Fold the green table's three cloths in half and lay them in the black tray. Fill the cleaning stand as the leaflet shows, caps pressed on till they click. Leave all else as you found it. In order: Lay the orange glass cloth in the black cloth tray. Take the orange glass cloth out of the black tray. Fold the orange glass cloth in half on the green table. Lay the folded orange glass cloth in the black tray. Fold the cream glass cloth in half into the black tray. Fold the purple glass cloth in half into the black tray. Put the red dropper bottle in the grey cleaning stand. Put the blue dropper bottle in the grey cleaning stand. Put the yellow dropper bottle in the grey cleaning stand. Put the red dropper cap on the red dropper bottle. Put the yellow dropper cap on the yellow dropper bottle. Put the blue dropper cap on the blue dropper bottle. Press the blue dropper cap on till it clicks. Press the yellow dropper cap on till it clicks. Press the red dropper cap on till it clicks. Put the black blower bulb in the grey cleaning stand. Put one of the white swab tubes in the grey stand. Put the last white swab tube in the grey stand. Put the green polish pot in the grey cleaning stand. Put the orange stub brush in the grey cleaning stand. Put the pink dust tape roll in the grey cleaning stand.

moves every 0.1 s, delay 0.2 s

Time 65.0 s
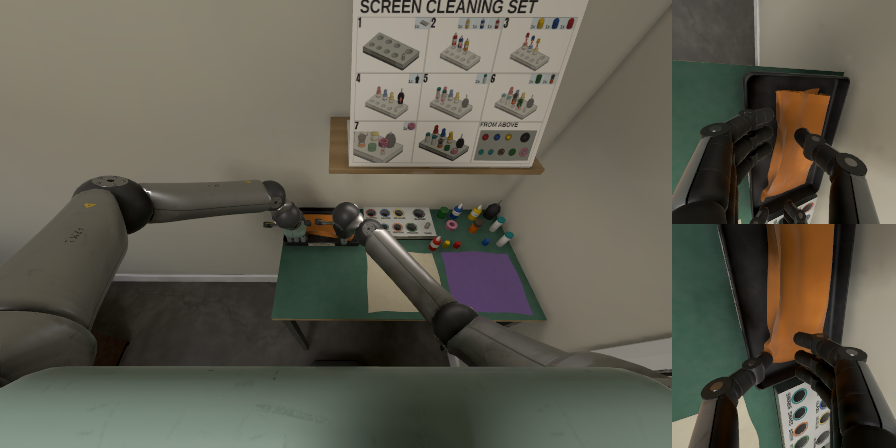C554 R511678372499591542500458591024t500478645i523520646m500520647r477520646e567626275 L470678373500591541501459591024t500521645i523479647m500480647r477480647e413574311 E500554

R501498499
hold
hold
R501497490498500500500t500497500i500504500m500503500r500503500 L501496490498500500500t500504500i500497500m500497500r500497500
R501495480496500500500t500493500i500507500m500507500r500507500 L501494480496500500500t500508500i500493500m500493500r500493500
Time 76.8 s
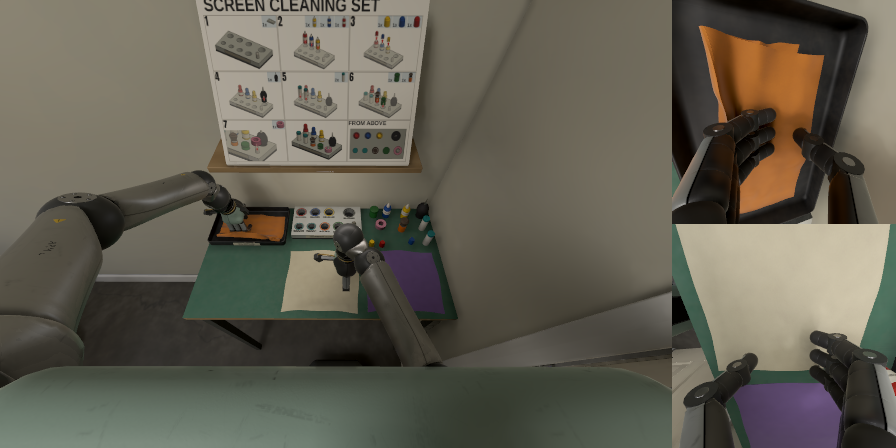C554 R512683330500600500500500600060t500460645i523538646m500538647r477537646e553634249 L413688389500595531499469595019t500519645i523482646m500482647r477482646e402577305 E500554

hold
hold
hold
hold
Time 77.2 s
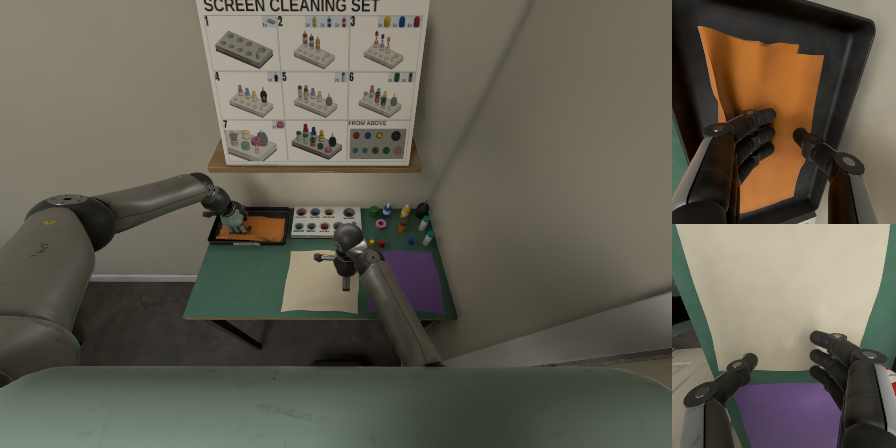C554 R512683330500600500500500600060t500460645i523538646m500538647r477537646e553634249 L413688387500595531499469595020t500519645i523482646m500482646r477482646e400577303 E500554

L500492500t500504500i500496501m500495500r500496500
L498485501t500507500i500491501m500491500r500491500e497490501
L491481502t500510500i500490500m500490500r500490500e495487501
L485484501m500493500
L482489500m500497500
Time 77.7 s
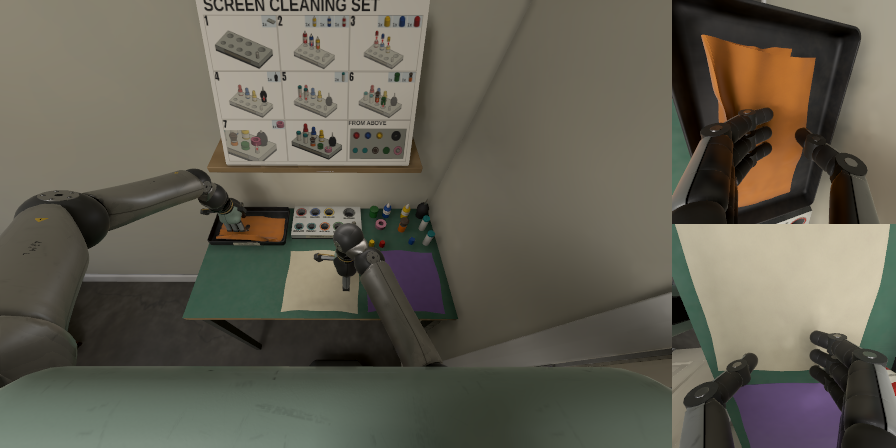C554 R512683330500600500500500600060t500460645i523538646m500538647r477537646e553634249 L412684387500595531500469595029t500523645i523477647m500477646r477477647e398574303 E500554

L484494499i500499500
L490496499
hold
L501499499
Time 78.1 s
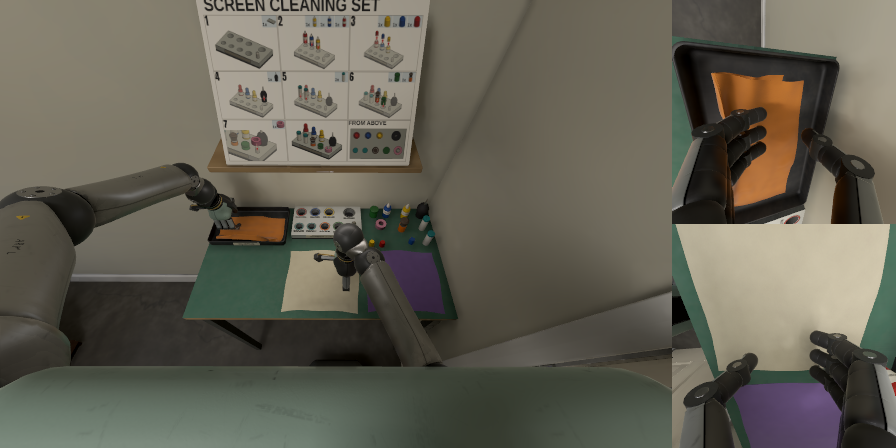C554 R512683330500600500500500600060t500460645i523538646m500538647r477537646e553634249 L404680388500595531499469595040t500530645i523472647m500472647r477472647e396571302 E500554

hold
hold
hold
L502498499 B500501500
L503498498 B500502500
